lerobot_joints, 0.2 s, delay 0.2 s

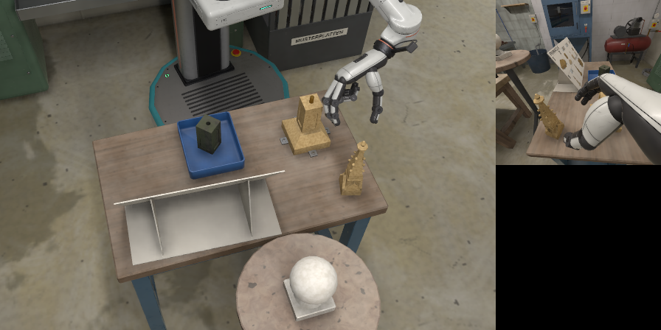R joints -24 48 71 -81 93 142, 785 84 184, 57 -24 -78, -37 -93 1, 88, tips 21 12 176, 34 121 178, 8 121 178, -14 57 93, -31 56 84. Torso joints 484. Base. Camera 1544 -648 1420, -50 26 -83, 44 90 2
{"j1.pos": -24.2, "j2.pos": 48.3, "j3.pos": 70.6, "j4.pos": -80.8, "j5.pos": 92.5, "j6.pos": 141.9, "grip.pos": 64, "thumb_x.pos": 21.2, "thumb_y.pos": 11.9, "thumb_z.pos": 176.2, "index_x.pos": 34.0, "index_y.pos": 121.1, "index_z.pos": 178.0, "middle_x.pos": 8.5, "middle_y.pos": 120.9, "middle_z.pos": 177.7, "ring_x.pos": -14.2, "ring_y.pos": 57.1, "ring_z.pos": 93.5, "little_x.pos": -30.8, "little_y.pos": 56.3, "little_z.pos": 83.6, "t1.pos": 483.7, "forward.pos": 0.0, "left.pos": 0.0, "turn_left.pos": 0.0}

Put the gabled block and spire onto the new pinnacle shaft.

{"j1.pos": -21.8, "j2.pos": 61.7, "j3.pos": 57.2, "j4.pos": -81.1, "j5.pos": 92.2, "j6.pos": 143.2, "grip.pos": 65, "thumb_x.pos": 21.2, "thumb_y.pos": 12.1, "thumb_z.pos": 176.2, "index_x.pos": 33.9, "index_y.pos": 121.3, "index_z.pos": 178.0, "middle_x.pos": 8.4, "middle_y.pos": 121.1, "middle_z.pos": 177.8, "ring_x.pos": -14.2, "ring_y.pos": 57.0, "ring_z.pos": 93.5, "little_x.pos": -29.9, "little_y.pos": 55.4, "little_z.pos": 84.2, "t1.pos": 483.9, "forward.pos": 0.0, "left.pos": 0.0, "turn_left.pos": 0.0}
